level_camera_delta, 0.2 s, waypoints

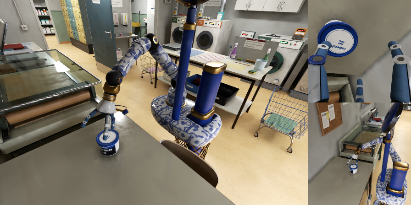R -233 498 509, -25 87 -42, -45 -49 -75, 142, tips 0 -82 147, 71 41 147, -71 41 146. Camera 669, 2 55 84, 100 -4 0

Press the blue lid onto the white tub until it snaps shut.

R485514475503500498499i500500499m500500500
